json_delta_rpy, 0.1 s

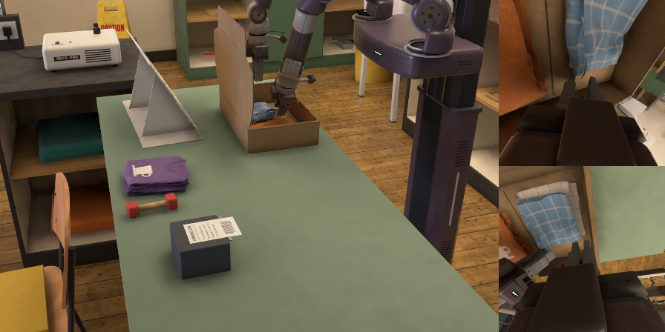R 436 -264 115, 0 -1 -100, 3 -100 1, 9. L 388 -150 38, -1 -56 -83, -2 -83 56, 25. Base. Camera 926 1670 815, -20 -86 -47, -97 23 -1

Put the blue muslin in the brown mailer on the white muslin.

{}
